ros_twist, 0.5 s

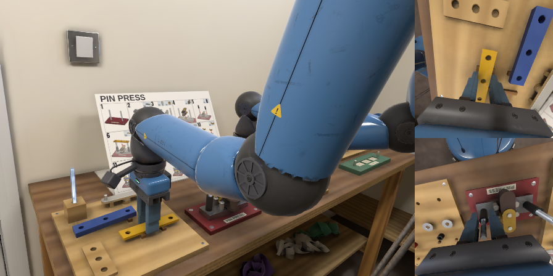R 463 -50 862, 0 0 -100, 0 100 0, 26. L 482 209 836, 0 0 -100, 100 0 0, 28. Base. Camera 2 450 1204, 74 -60 -30, -61 -79 7

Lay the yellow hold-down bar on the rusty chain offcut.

right_twist: {linear: {x: 0.001, y: -0.001, z: 0.091}, angular: {x: 0.00, y: 0.00, z: 0.00}}
right_gripper: {position: 0.026}
left_twist: {linear: {x: -0.004, y: -0.046, z: 0.084}, angular: {x: 0.00, y: 0.00, z: 0.00}}
left_gripper: {position: 0.000}
cmd_vel: {linear: {x: 0.000, y: 0.000}, angular: {z: 0.000}}
